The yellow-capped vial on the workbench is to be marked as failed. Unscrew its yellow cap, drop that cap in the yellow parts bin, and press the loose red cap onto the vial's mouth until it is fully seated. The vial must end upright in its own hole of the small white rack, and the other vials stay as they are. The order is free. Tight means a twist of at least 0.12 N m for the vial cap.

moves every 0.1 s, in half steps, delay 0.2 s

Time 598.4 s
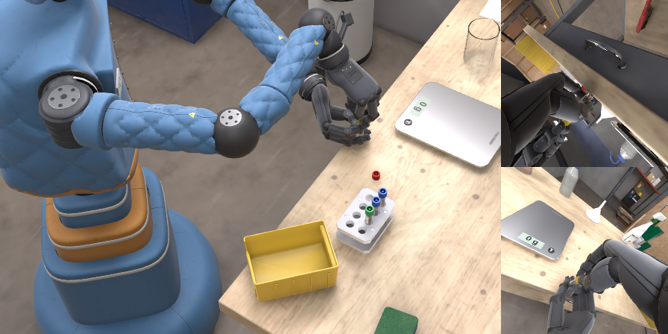C551 R537828546502600500571499430000t517541622i524553624m506558624r486542557e474784498 L540843546594504467533472590000t528451619i525439623m506467582r487451618e452812637

R496502500 L496500502500500500500
hold
hold
hold
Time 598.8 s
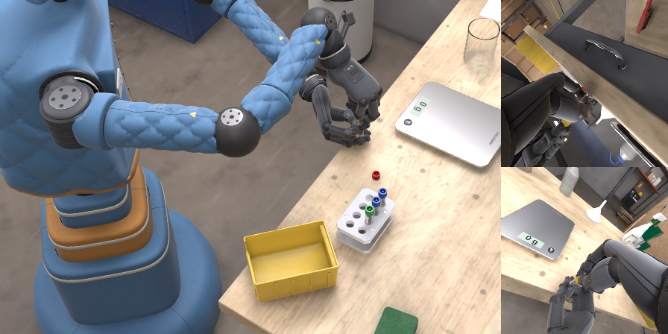C551 R538828546501600500571500430000t517541623i524553624m506558624r486542557e474784499 L540843546594504467533472590000t527451619i525440623m506467582r487451618e452812637

hold
L500500504
L500502504
hold
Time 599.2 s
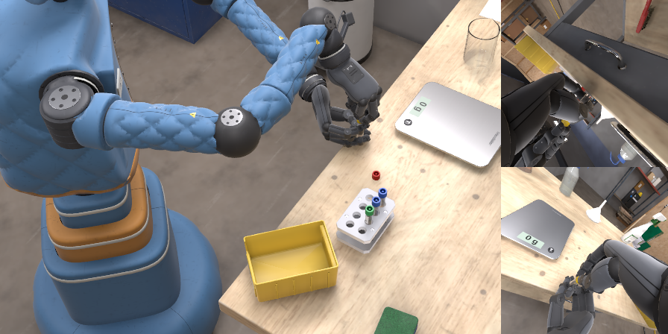C551 R538828546501600500571500430000t517541623i524553624m506558624r486542557e474784499 L540843546594504467533472590000t527451619i525440623m506467582r487452618e452812637

hold
R496498502t502512495i500494497m500493497
R496496502t501501498i500502499m500499498r500499503
Rt500489501i501511501m500507500r500497507
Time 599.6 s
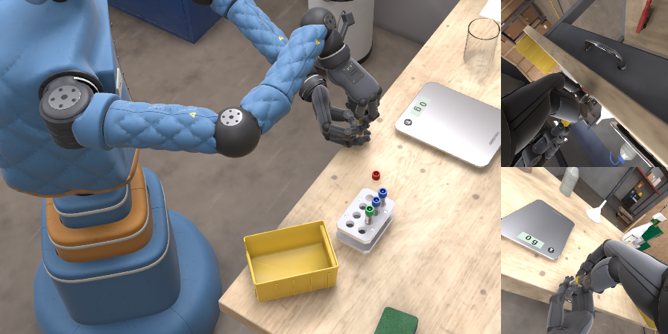C551 R538828546501600500571499430000t517541622i524553624m506558624r486542557e474784499 L540843546594504467533472590000t527451619i525440623m506467582r487452617e452812637

Rt500485501i501511500m500509500r500498508
R497496499t500486502i501513501
Rt500493501i501506501r500500503
Ri500502500r500500501
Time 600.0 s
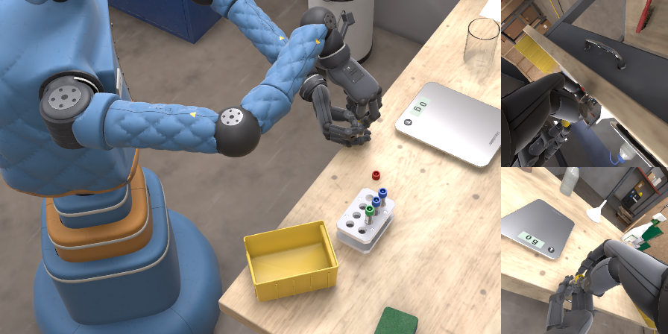C551 R537827546500600500571500430018t517530623i525563624m506565624r487540565e474784499 L540843546594505467533472590000t527450619i525440623m506467582r487452617e452812637

hold
R496500502
R496502502
R498502501
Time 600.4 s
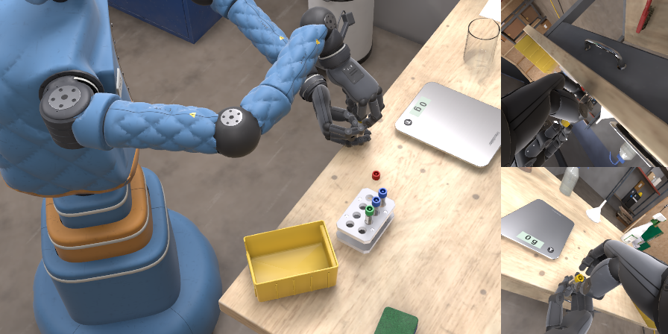C551 R537827546500600500571500430025t517526624i525567624m506567624r487540566e474784499 L540843546594505467533472590000t527450619i525440623m506467582r487452617e452812637

hold
hold
hold
R496498502 L497500504502500499500
